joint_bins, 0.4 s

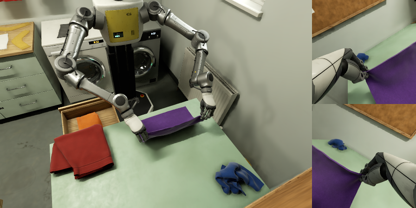R joints 66 41 -85 77 19 -31 89, 834 -115 937, 27 22 -94, 94 14 30, 0, tips 18 46 134, 26 55 136, 8 55 137, -11 52 131. L joints 56 51 -71 78 33 -24 64, 836 259 937, 27 -22 -94, -94 14 -30, 0, tips 17 -44 134, 26 -54 136, 8 -54 137, -11 -51 131. Torso joints 780. Base. Camera 1276 -277 1748, -59 29 -75, 39 92 5

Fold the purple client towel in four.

128 122 127 115 130 135 126 1 128 128 128 128 128 128 128 128 128 128 128 128 130 122 125 116 132 134 124 0 128 128 128 128 128 128 128 128 128 128 128 128 127 128 128 128
